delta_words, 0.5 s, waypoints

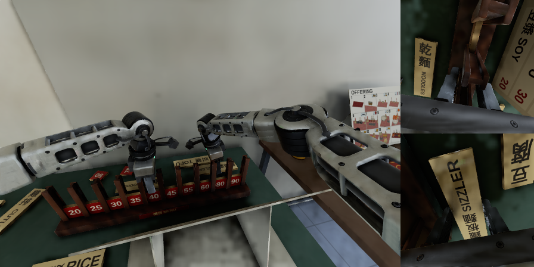R 67 451 486, 19 98 5, -23 -1 97, 49. L -154 390 336, 0 100 0, 23 0 -97, 30. Base. Camera 498, 0 52 86, 100 0 0

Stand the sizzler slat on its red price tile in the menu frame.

R left 13 up 163 near 21 tipnear 5 cw 27 tipleft 11 close 13 L right 1 up 130 near 5 tipaway 1 ccw 9 tipright 2 B500500500
